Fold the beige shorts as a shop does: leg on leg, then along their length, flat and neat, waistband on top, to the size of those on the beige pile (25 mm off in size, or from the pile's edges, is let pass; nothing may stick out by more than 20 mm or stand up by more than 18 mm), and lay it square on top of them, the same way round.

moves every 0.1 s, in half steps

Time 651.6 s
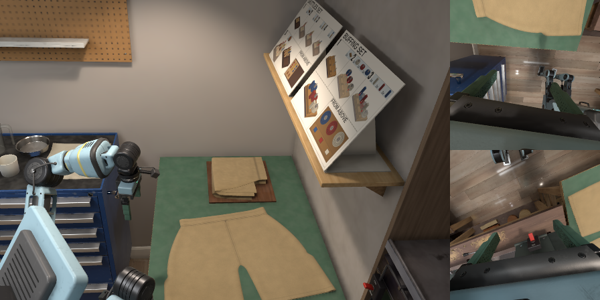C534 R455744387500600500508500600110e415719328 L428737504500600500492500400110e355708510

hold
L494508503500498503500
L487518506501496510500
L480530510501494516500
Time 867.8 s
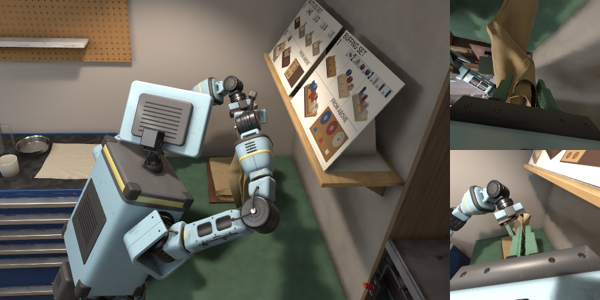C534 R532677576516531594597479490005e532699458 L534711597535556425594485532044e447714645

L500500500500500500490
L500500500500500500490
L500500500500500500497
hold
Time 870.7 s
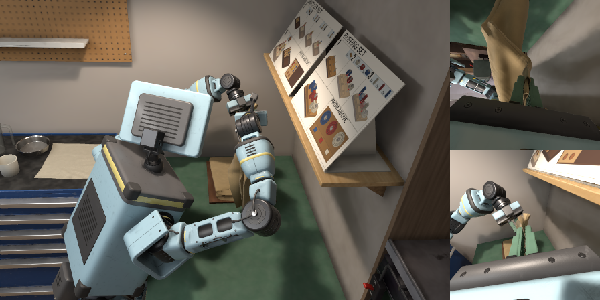C534 R533678576516526595598482489005e533701457 L534708600542556429591476534008e444713646

R500500500507502505500 L501490513506496489500
R500500500508502503500 L501488513506496489500
R501498499508502503500 L501486513508496488500
R504500499508500506500 L499484514508494485500
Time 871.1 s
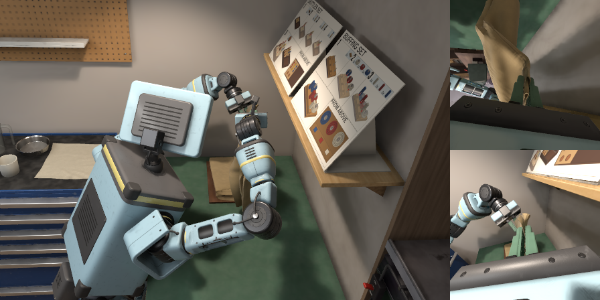C534 R533678576516521596598486487005e534702455 L534706603549556433587466536008e441713647

R503500500508500506500 L499484514508494485500
R501500501510502505500 L499484514508494485500
R501498499510502505500 L501484513508494485500
R501500499511502506500 L501482513508494485500
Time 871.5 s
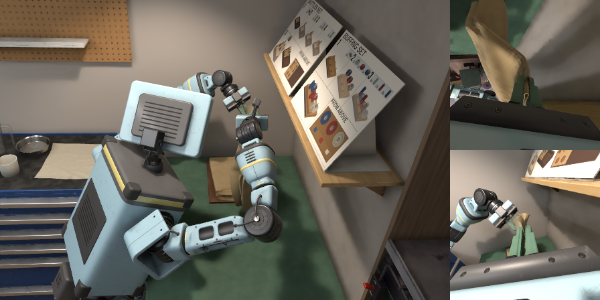C534 R534678576516516597599491486005e535704454 L534702606559554439581454538008e437712649

R503500500511502506500 L501482513511494485500e480490505
R504500502511502506500 L499480514509494483500
R503500500511500506500 L498480513509494483500
R501500499511500506500e502506493 L499480511509494483500
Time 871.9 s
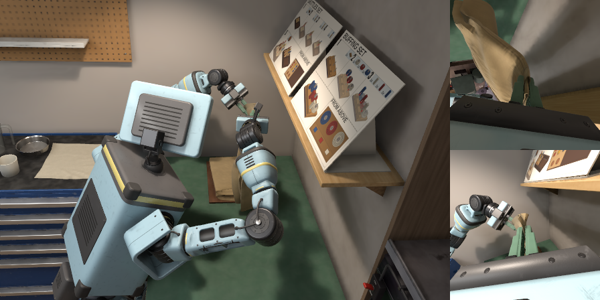C534 R534678576516508598599496484005e536707453 L534698609568550446573442537008e433711650

R504500499510502505500 L499478511511492482500
R501498499511502503500 L498478510512490481500
R501500499510502502500 L498480510515490481500
R503500500508502500500 L498478510517488480500
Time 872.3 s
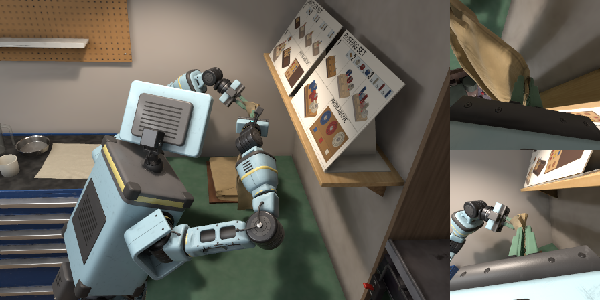C534 R535678576517502599599500483005e536709452 L534694612578545456561429536008e429710652

R503500500507500499500 L498478507518486478500
R503500500509500498500 L497478508519486480500
R503498500509502498500 L498478507518488481500
R503500500508502500500 L498480507517488480500e476486500
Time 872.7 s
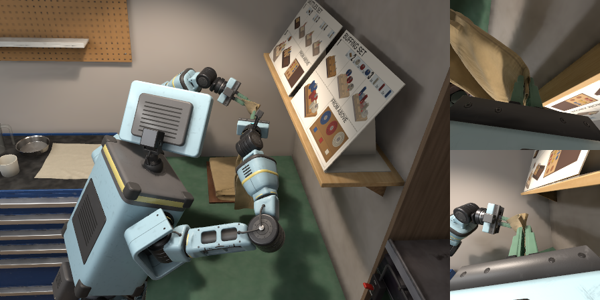C534 R536678576518496598598500482005e538712452 L534689613588538470546417530008e424708652

R503500500508502500500 L497480506517486480500e477484499
R503500500507502499500 L497478506516486482500e489498502
R501500499507500499500 L497480503516488482500e500506503
R503502500507500499500 L500482503515488481500
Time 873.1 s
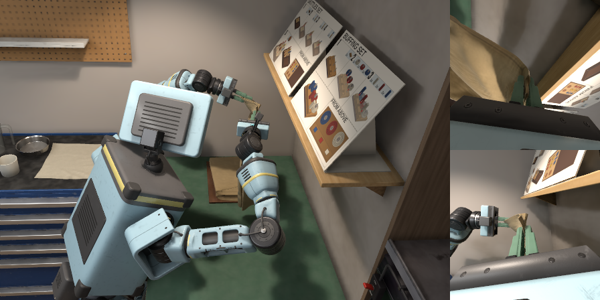C534 R536678576518490598598500482005e539715453 L533685614595528484531408523007e421707653

R503500500507502499500 L500482503514490482500
R500498500507502499500 L497480503515490484500e500506503
R501500501 L496484501515490484500e506512503
R503502500504500499500 L499486501513490485500e506510503
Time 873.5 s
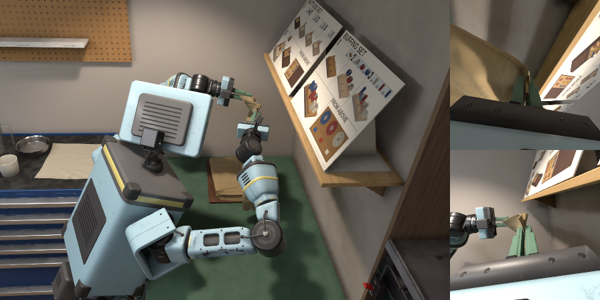C534 R537678576519486597598500481005e540719454 L533681615598517494518403514007e421708653

R503500500504500499500 L499486501512490486500e503502500
R501500499506502500500 L499486499509492486500
R500502500506502500500 L499488499511492488500
R500500500504500499500 L497488500509494489500e507508502
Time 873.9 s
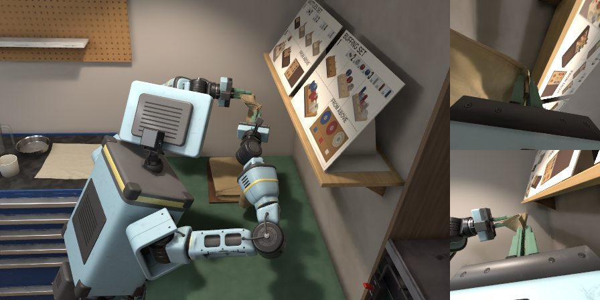C534 R537679576520482596598500480005e541722455 L533679615600508502507400507007e422708653

R501498501504500499500 L497490500508494490500e508512503
R503500500 L499492501506494492500e510512502
L499492499506496492500
R500500500503500500500 L499492499505496493500
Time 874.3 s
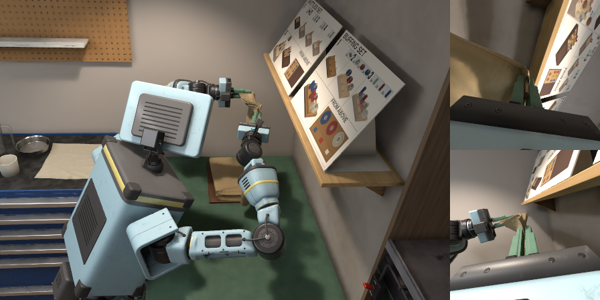C534 R537679576520480596598500480005e541724456 L533677616600502506502400502007e424711654

hold
R500500500 L500500500501500499500
L500500500
hold
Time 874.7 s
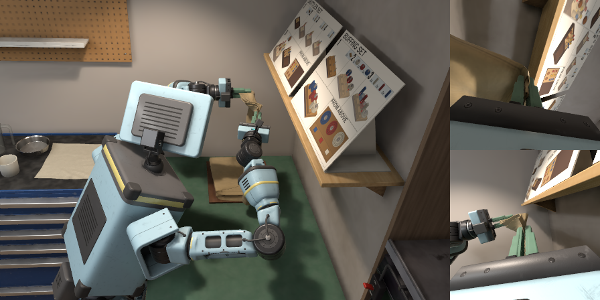C534 R537679576519479596598500480005e541725456 L532677615600500507499400500007e424711654

hold
hold
hold
hold
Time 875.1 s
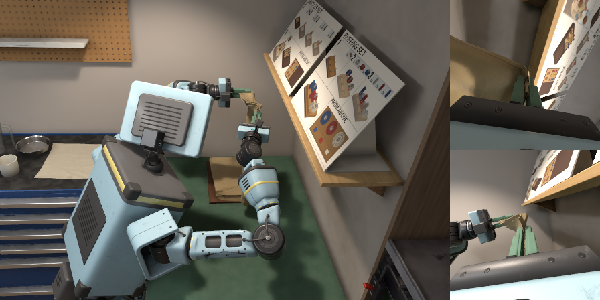C534 R537679576519479596598500480005e541725456 L532676615600500507500400500007e424711654

hold
hold
hold
hold
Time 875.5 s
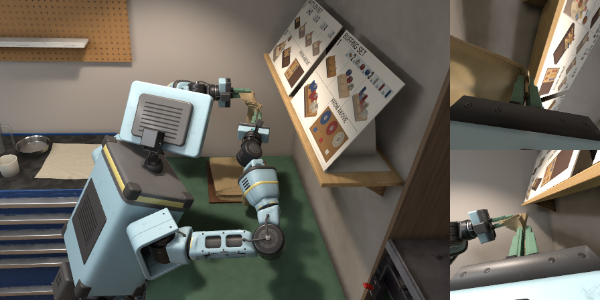C534 R537679576519479596598500480005e541725456 L532676615600500507500400500007e424711654

hold
hold
hold
hold
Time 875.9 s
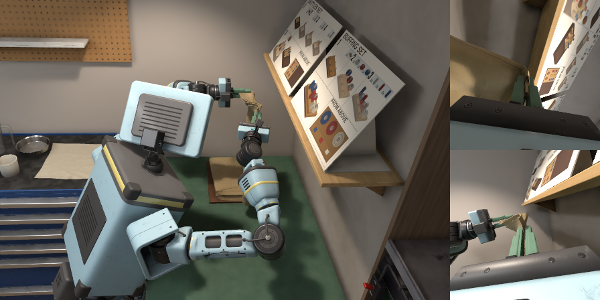C534 R537679576519479596598500480005e541725456 L532676615600500507500400500007e424711654

hold
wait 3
L500500500502500496500
L500500500500500492500
L500500500499500487500
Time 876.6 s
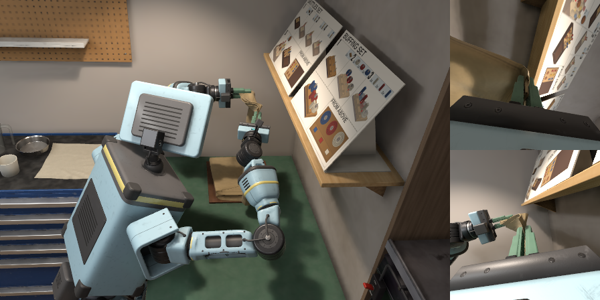C534 R537679576519479596598500480005e541725456 L533677615600497507497400500007e424712654

L499498499501500483500
L499498499502500482500
L499498499501500480500e514542509
L500498500501500480500
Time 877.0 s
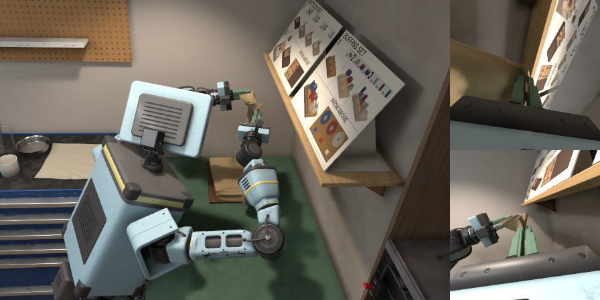C534 R537679576519479596598500480005e541725456 L532676615598484508484401499007e426718656

L500500500501500480500e518544505
L499498499501500483500
L500500500501500489506e513530502
L499498499
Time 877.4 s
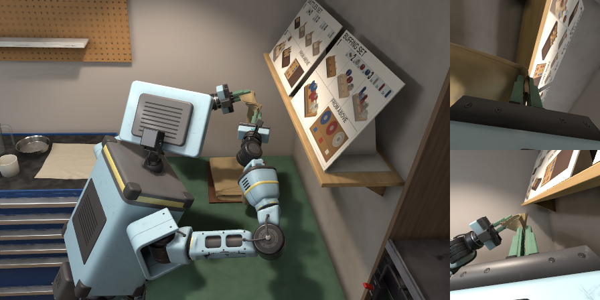C534 R537679576519479596598500480005e541725456 L533676615596473508473404498013e429726656

hold
hold
hold
hold
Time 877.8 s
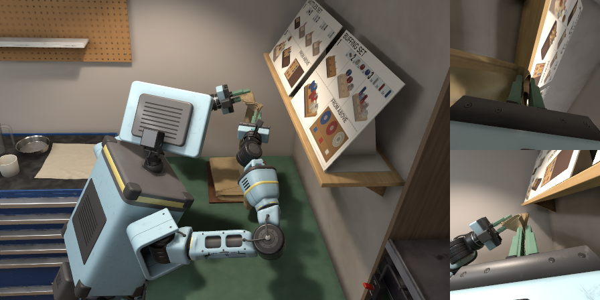C534 R537679576519479596598500480005e541725456 L532676615596472508472404498013e429726656

hold
hold
hold
hold
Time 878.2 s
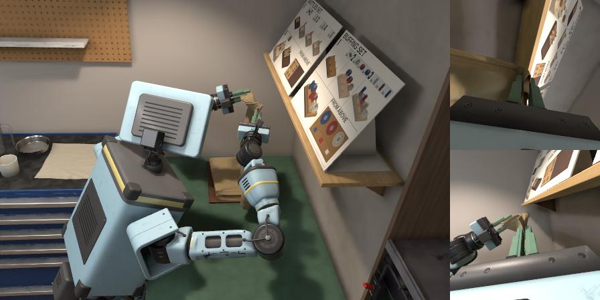C534 R537679576519479596598500480005e541725456 L532676615596472508472404498013e429726656

hold
hold
hold
hold
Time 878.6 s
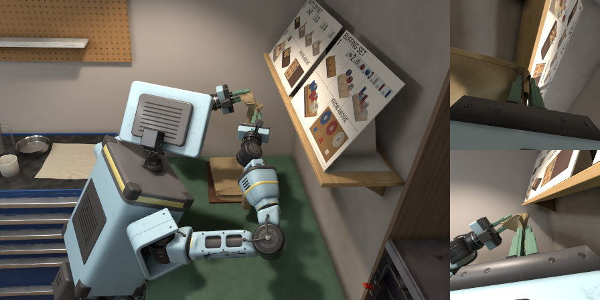C534 R537679576519479596598500480005e541725456 L532676615596472508472404498013e429726656

hold
hold
hold
hold
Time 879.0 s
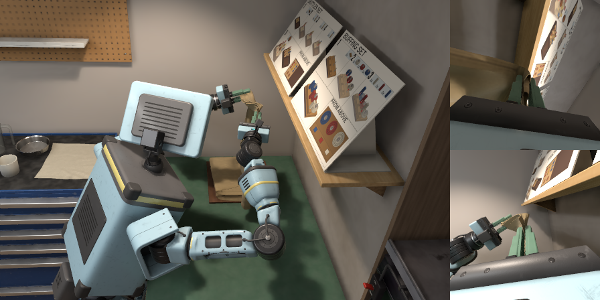C534 R537679576519479596598500480005e541725456 L532676615596472508472404498013e429726656

hold
hold
hold
hold
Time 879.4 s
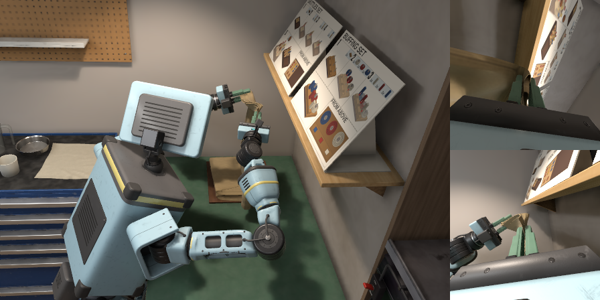C534 R537679576519479596598500480005e541725456 L532677615596472508472404498013e429726656

hold
hold
hold
hold
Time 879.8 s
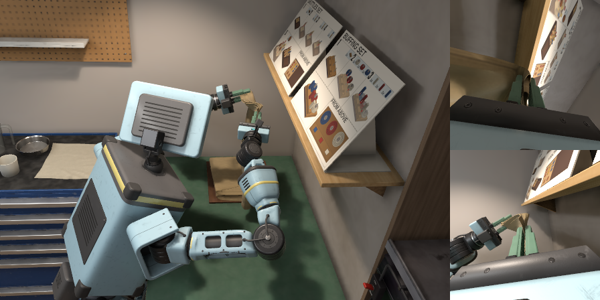C534 R537679576519479596598500480005e541725456 L532677615596472508472404498013e429726656

hold
hold
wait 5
L500500500500500500503
hold
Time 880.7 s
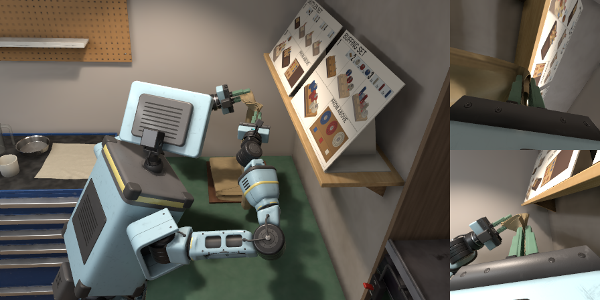C534 R537679576519479596598500480005e541725456 L532677615596472508472404498015e429726656

hold
hold
hold
hold
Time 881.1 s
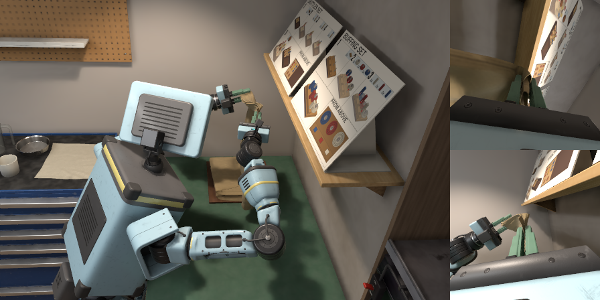C534 R537679576519479596598500480005e541725456 L533677615596472508472404498017e429726656

hold
hold
hold
hold
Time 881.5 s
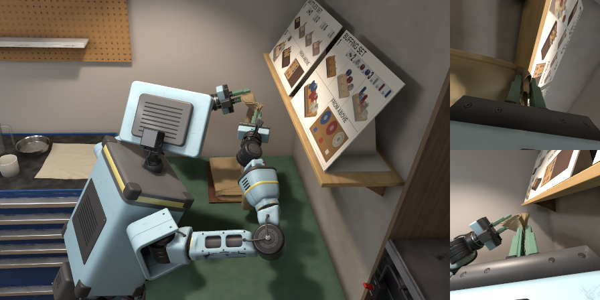C534 R537679576519479596598500480005e541725456 L533677615596472508472404498017e429726656

hold
hold
hold
hold
hold
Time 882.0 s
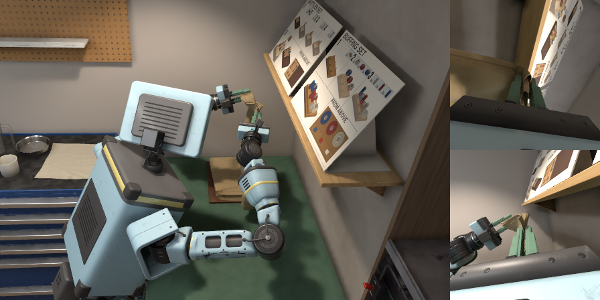C534 R537679576519479596598500480005e541725456 L533677615596472508472404498017e429726656

hold
hold
hold
L500498500500500500492
L500498500500500500492
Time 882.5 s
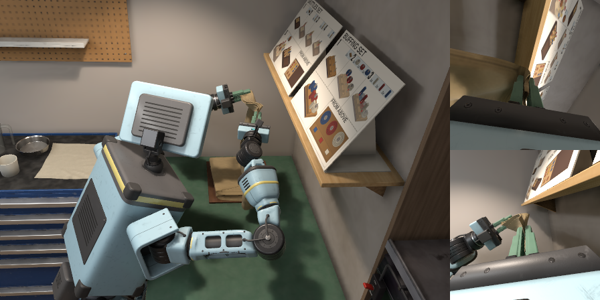C534 R537679576519479596598500480005e541725456 L533676615596472508473404498009e429726656

L500500500500500500495
L500500500500502500495
hold
hold
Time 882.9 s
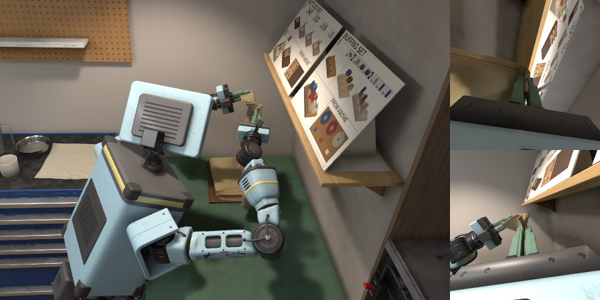C534 R537679576519479596598500480005e541725456 L533676615596473507473404498007e429726656

hold
hold
hold
hold
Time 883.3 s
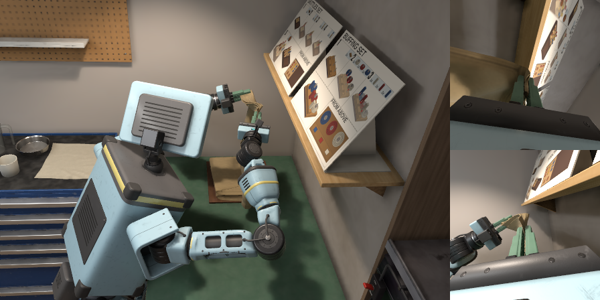C534 R537679576519479596598500480005e541725456 L533676615596473507473404498007e429726656

R501498507500502500500 L502498509499498501500
R502498517 L503498519500498503500e503508500
R503498524 L505498523500498506500e497506503
R504498526 L506500527500498506500e500504500
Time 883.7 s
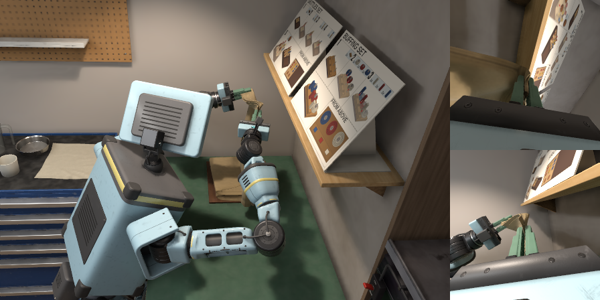C534 R538678580520479596598500480005e542724459 L533676619597475508475403498007e429727657

R504496526 L506498527500498506500
R504496526500502500500 L509500527500498508500
R504496529e499492528 L507496529500498508500
R504498531e499494528 L507498531500498508500
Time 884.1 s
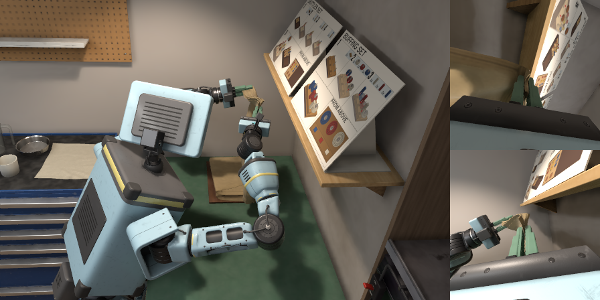C534 R539678586521479596598500479005e542723465 L535676625598481509481402498007e427726657

R505498533500502500500e498496531 L507498534500498508500
R505496533e498498531 L508498536498498510500
R505496533e497496535 L508498536498498510500
R505498536500502500500e497500535 L508500536499498511500
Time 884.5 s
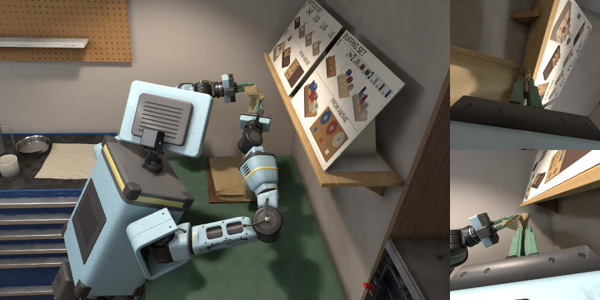C534 R540677594522480595598500478005e541722472 L537676633599489511489401499008e425723657

R507498537e495498537 L510500537499498511500
R507498537503502500500e496500534 L510498537499498511500
R505498536503502500500e494498532 L510500537499498511500
R505500536500504500500e493498536 L508500539499496511500
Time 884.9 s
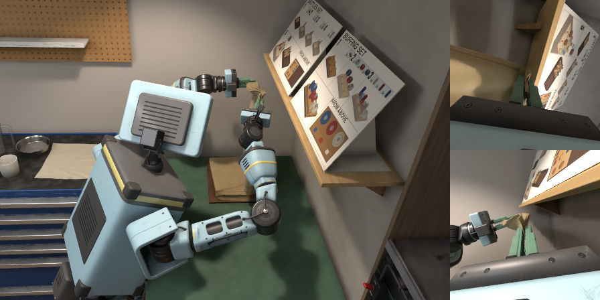C534 R542677602523479595597500477005e540721479 L539676642599497512497400499008e424720656

R507500537e493502536 L508500539498496513500
R504494537e491500538 L507498537498498513500
R504496537e490498536 L510500537499498511500
R507502537500502500500e488496535 L510504537499496511500
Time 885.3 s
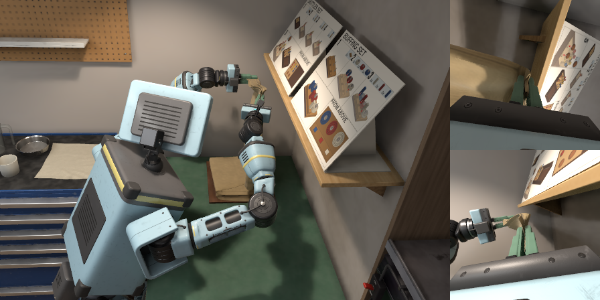C534 R543677610524479595597500476005e538721488 L541677650599506514506400500008e425717656

R507500534 L508500536499496514500
R504496534501504499500 L505496536499498514500
R504498534 L507496534499498514500
R504502534 L507502537499498514500
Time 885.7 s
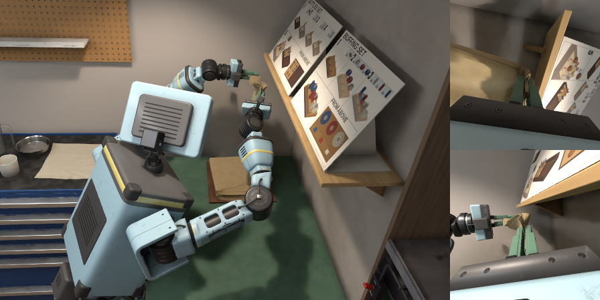C534 R544677618526479594597500474005e536721495 L542676658597517515517401501008e429715653

R505500533501502501500 L507502534499498514500
R506500530 L507502534499496514500
R504500529500502500500 L507500531499496514500
R504500529 L506502530501498513500
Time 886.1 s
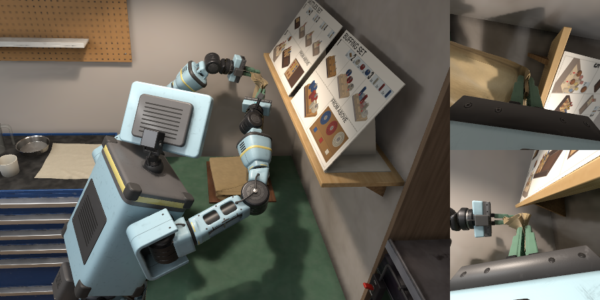C534 R545677625527479594596500473005e533720502 L544677665595527516527404502008e433711651

R504500529500502500500 L507502529501498513500
R503502527 L507502529501498513500
R503502524500502500500 L504500526499496511500e515476484
R505500523500504500500 L503500524499498511500
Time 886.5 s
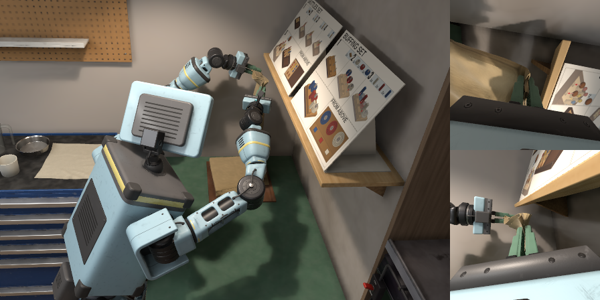C534 R546678631528479594596500472005e529720507 L545677671592536518536407503008e437707647

R503500521 L503500524499498511500
R503504521 L506504522499498511500
R503500519 L505502520501498510500
R502500517 L502502517501498510500
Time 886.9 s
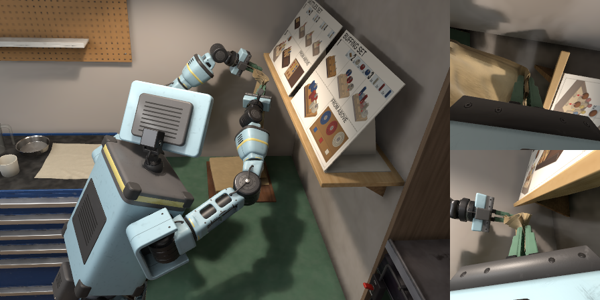C534 R547678635528480594596500471005e526719512 L546678675588543518544410503008e442703642

R502500514501502499500 L502500517500498508500
R502500514 L503500516500498508500
R504500513501502501500 L502502514501498507500
R501500510 L502500511500498506500
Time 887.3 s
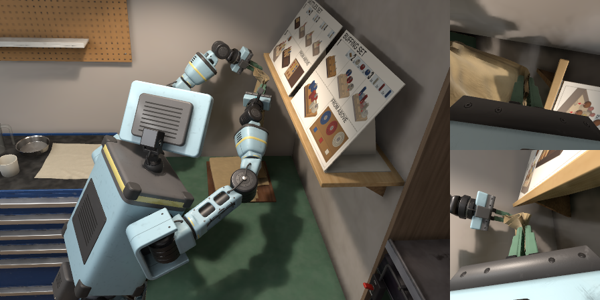C534 R548679639529479593595501470005e524719516 L547679679585548519549413503008e447699636

R498500507
L500500500
hold
hold
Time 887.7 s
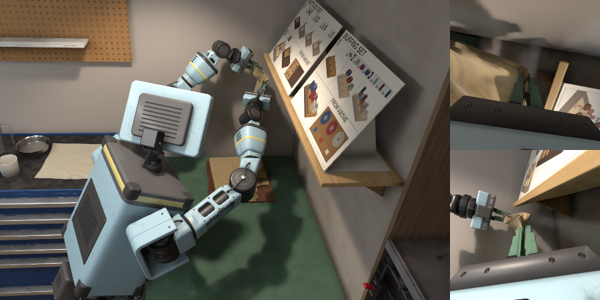C534 R547679639529479593595501470005e523719517 L547679679585549519549413504008e449697634

hold
hold
hold
hold
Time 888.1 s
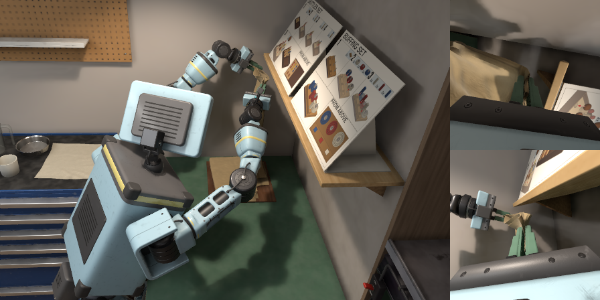C534 R548679639529479593595501470005e523719516 L547679679585549519549413504008e449697634

hold
hold
hold
hold
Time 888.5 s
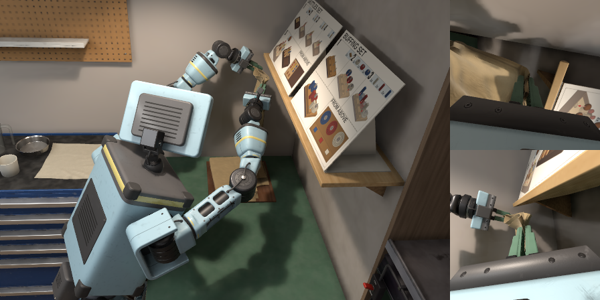C534 R548679639529479593595501470005e523719516 L547679679585549519549413504008e449698634

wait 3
R504502499 L503502500
R510504499 L508506500501500501500
R513508499499502499500 L511508501
R511508501 L510508499
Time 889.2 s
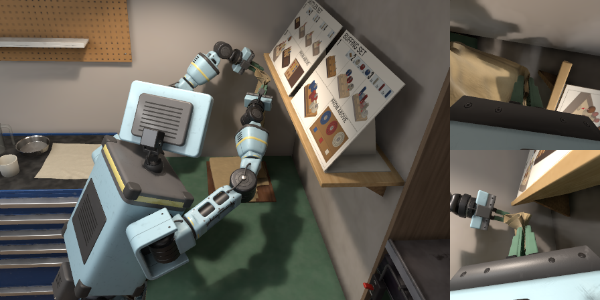C534 R550680639530480593595500469005e523719516 L548680679585550519550413504008e451697632

R508508500499500501500e500492497 L507508499
R506510500 L506508500499500501500
R504508499 L506508500
R503510497 L503508497
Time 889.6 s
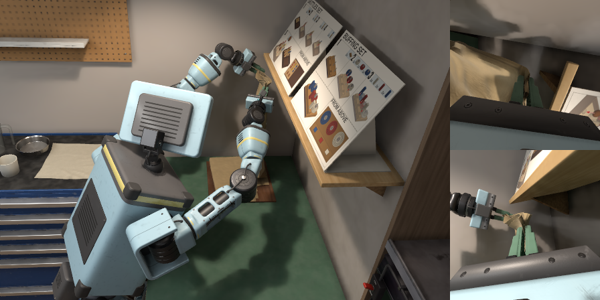C534 R551682639530480593595500470005e523719516 L550682679584550519551414504008e452697631

R499510499497500500500 L499512501500500503500
R496512501 L494512503501500504500
R490510501499500501500 L490510498501500504500
R487512498499500501500 L485512498500500506500
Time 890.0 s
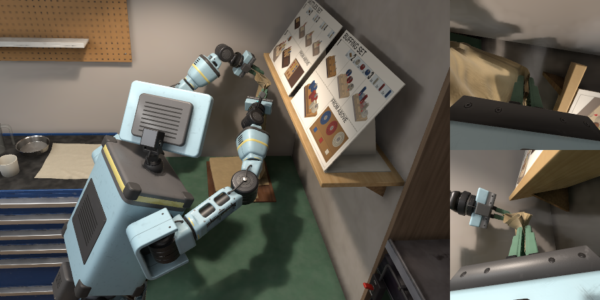C534 R549685639530482594595500470005e524720515 L548685679583553519553415504008e450700634

R482512498497500500500 L482514498498500507500
R479512498497500503500 L480514499
R479512498 L477514499500500506500
R479512498497500503500 L477514499500500508500
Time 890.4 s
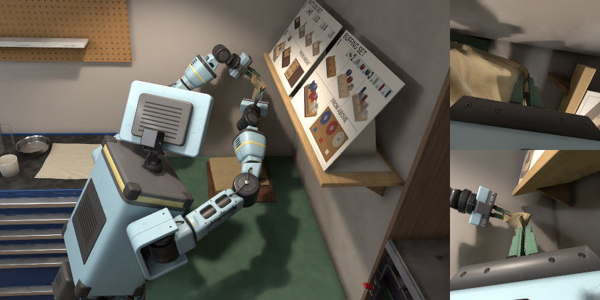C534 R545688639530484594595501470005e526723514 L544688679580557519557418504008e446702639

R479512498496500504500 L479512498500500508500
R479510498497500506500 L478512496500500508500
R476512497497498508500 L475514496498500510500
R473514497497498508500e505500493 L475514499498500510500
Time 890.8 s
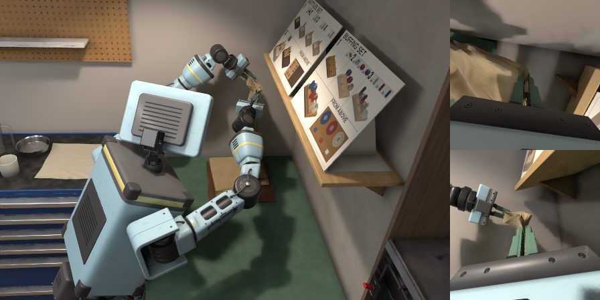C534 R541690638529488595596504471005e526724514 L540691678577562518562422505008e442703642

R475514496495498507500 L473514497498500510500
R473516497495498507500 L473516497499500511500
R475520499497498511500 L473520497499500511500
R475520499499498514500 L472520499499500511500
